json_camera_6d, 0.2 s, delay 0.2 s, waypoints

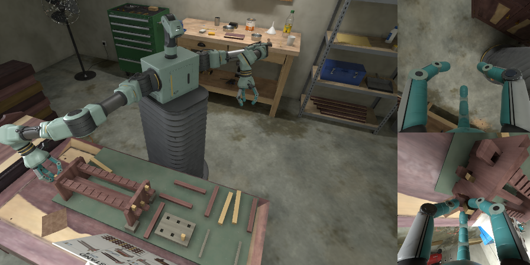R -648 194 978, 34 78 53, 86 -3 -51, 22, tips 0 -19 146, 17 9 147, -17 9 147. L 271 -176 1247, 12 87 48, -81 37 -46, 59, tips 0 37 146, 33 -19 147, -33 -19 147. Base. Camera 969, 3 -74 -67
{"right": {"position": [-0.648, 0.194, 0.978], "rotation": [0.377, -0.631, 0.678, 0.863, -0.027, -0.505], "gripper": 0.022, "thumb": [0.000, -0.019, 0.146], "index": [0.017, 0.009, 0.147], "middle": [-0.017, 0.009, 0.147]}, "left": {"position": [0.271, -0.176, 1.247], "rotation": [0.578, 0.338, -0.742, -0.808, 0.366, -0.462], "gripper": 0.059, "thumb": [0.000, 0.037, 0.146], "index": [0.033, -0.019, 0.147], "middle": [-0.033, -0.019, 0.147]}, "base": [0.000, 0.000, 0.000]}

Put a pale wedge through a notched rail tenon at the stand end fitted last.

{"right": {"position": [-0.647, 0.191, 0.976], "rotation": [0.377, -0.631, 0.678, 0.863, -0.027, -0.505], "gripper": 0.022, "thumb": [0.000, -0.019, 0.146], "index": [0.017, 0.010, 0.147], "middle": [-0.016, 0.009, 0.146]}, "left": {"position": [0.271, -0.176, 1.247], "rotation": [0.579, 0.338, -0.742, -0.808, 0.365, -0.463], "gripper": 0.060, "thumb": [0.000, 0.038, 0.146], "index": [0.033, -0.019, 0.147], "middle": [-0.033, -0.019, 0.147]}, "base": [0.000, 0.000, 0.000]}
